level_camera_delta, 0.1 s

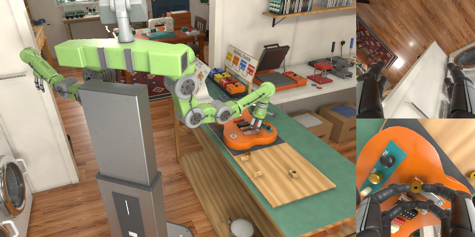R 401 885 1298, -12 99 6, -47 0 -88, 19, tips 19 -17 130, 18 19 130, -18 6 129, -18 -6 129. L -858 661 1596, -6 84 54, -47 45 -76, 126, tips 18 74 147, 18 -74 147, -18 -74 147, -18 74 147. Base. Camera 966, -3 52 85, 100 5 0

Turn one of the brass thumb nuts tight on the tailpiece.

R500500500500501500485t499513494i500481491m500483489r500517489 B500500500
